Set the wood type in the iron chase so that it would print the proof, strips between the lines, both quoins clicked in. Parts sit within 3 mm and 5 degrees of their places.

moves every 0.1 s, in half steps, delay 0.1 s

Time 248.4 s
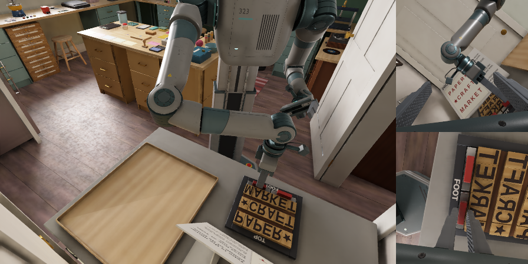C541 R561665369500600500457500410018e478591384 L586620405446485417433568531128e639627544

R498456501
hold
hold
hold
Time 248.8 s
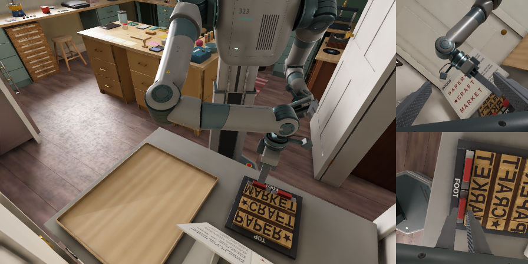C541 R561658369500600500457500410018e477587382 L586620405446485417433568531128e639627544

hold
R501482502500500500540
R504460501500500500540
R510424501500500500540
R517394498500500500540
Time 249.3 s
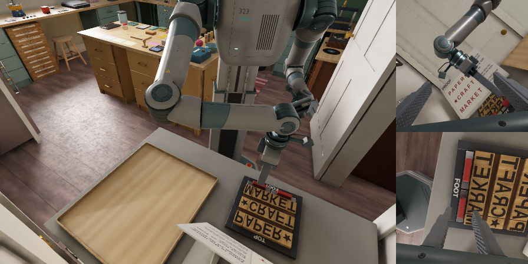C541 R561656368500600500457500410057e477586381 L586620404446485417433568531128e639627544

R524370494500500500540
R531358492500500500534
R537356491
R542362490e549398470
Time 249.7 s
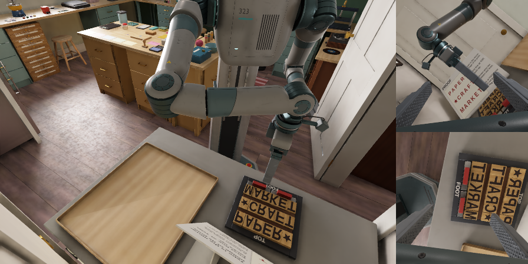C541 R564637367500600500457500410128e480576377 L586620405446485417433568531128e639627544

R537388493e542394474
R530416496e532412482
R517450498
R506474500500500500500
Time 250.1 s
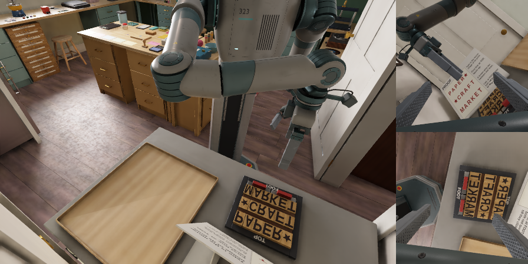C541 R571618366500600500457500410128e487560373 L586620404446485417433567531128e639628544

R500490500
hold
hold
hold
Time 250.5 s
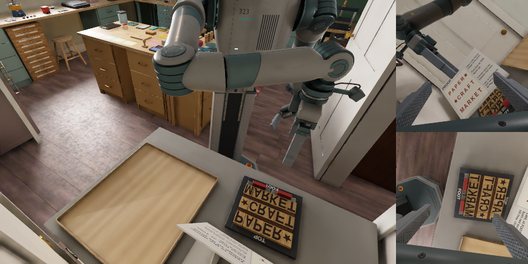C541 R572615366500600500457500410128e488557373 L586620404446485417433567531128e639628544

hold
hold
hold
hold
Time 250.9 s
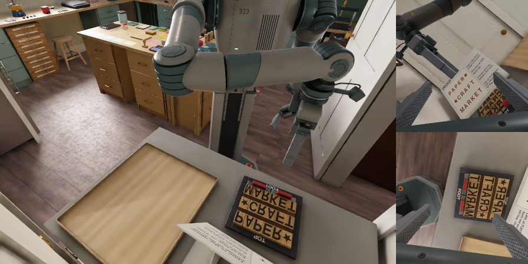C541 R572615366500600500457500410128e488557373 L586620405446485417433568531128e639628544

hold
hold
hold
hold
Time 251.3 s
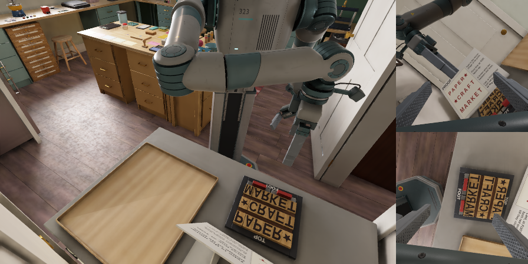C541 R572615366500600500457500410128e488557373 L586620405446485417433568531128e639628544

done
